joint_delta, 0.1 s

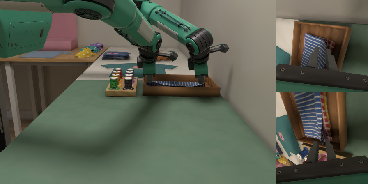R joints 89 9 -111 88 -75 33 62, 545 171 67, -4 61 -79, 11 -78 -61, 18. L joints 86 11 -109 59 66 -96 -126, 751 200 67, 12 62 -77, 11 -78 -61, 19. Torso joints 599. Base. Camera 664 -848 321, -15 94 -29, 99 16 1

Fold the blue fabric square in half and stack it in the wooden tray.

R514513508516507510501500 L510496507501504487496500 B500500500
